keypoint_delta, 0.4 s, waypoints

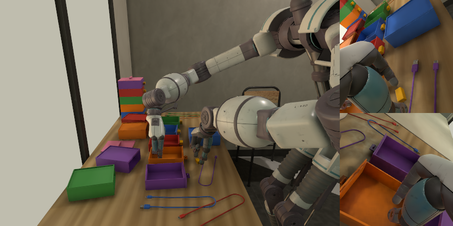R -59 473 889, 1 100 1, -2 1 -100, 2, tips 22 42 153, 24 75 155, 8 54 93. L 111 478 862, -13 99 0, 30 4 -95, 23, tips 22 -28 153, 22 -88 155, 8 -54 93. Base. Camera 509, -1 31 95, 100 3 0

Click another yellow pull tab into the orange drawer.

R501517500500500505500501496t500500500i500500500m500500500 L501510500497500510503500491t500494500i501509500m500500500 B500500500
